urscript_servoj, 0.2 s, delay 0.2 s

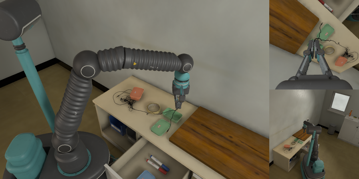R joints -10 19 85 0 76 -73, 610 93 640, 0 -1 -100, -99 13 0, 1. Torso joints 89. Camera 399 -596 1282, 0 79 -61, 100 -4 -4
servoj([-0.1683, 0.3399, 1.4779, -0.0047, 1.3270, -1.2737])
rq_move(253)
set_torso([0.089])

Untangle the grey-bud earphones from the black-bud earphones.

servoj([-0.1871, 0.4211, 1.3726, -0.0032, 1.3480, -0.9520])
rq_move(255)
